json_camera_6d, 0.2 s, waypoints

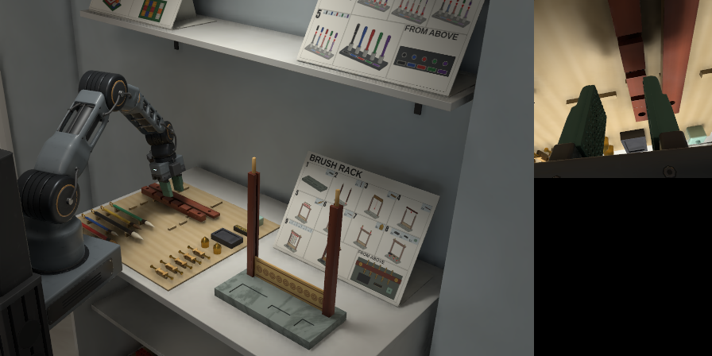R -296 37 1991, 17 92 34, 65 -37 67, 35. Base. Camera 986, 2 -90 -43
{"arm": {"position": [-0.296, 0.037, 1.991], "rotation": [-0.740, -0.108, 0.663, 0.650, -0.365, 0.666], "gripper": 0.035}, "base": [0.000, 0.000, 0.000]}

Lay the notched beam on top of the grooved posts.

{"arm": {"position": [-0.301, 0.045, 2.022], "rotation": [-0.741, -0.106, 0.663, 0.657, -0.318, 0.684], "gripper": 0.035}, "base": [0.000, 0.000, 0.000]}
